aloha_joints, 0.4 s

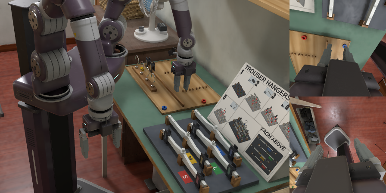R joints 20 4 27 124 0 25 11, 311 -278 211, 0 0 -100, -52 -85 0, 94. L joints 23 14 39 108 3 18 -64, 345 303 144, 1 -1 -100, -63 -78 0, 36. Torso joints 768. Base. Camera 780 -980 931, -36 76 -53, 89 46 6
[0.393, 0.239, 0.683, 1.893, 0.047, 0.321, -1.120, 0.39, 0.346, 0.068, 0.478, 2.170, 0.007, 0.430, 0.197, 1.00, 0.768, 0.000, 0.000, 0.000]

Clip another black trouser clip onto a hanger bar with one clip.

[0.733, 0.216, 0.724, 1.948, 0.015, 0.254, -1.430, 0.39, 0.345, 0.067, 0.479, 2.171, 0.004, 0.429, 0.201, 1.00, 0.768, 0.000, 0.000, 0.000]
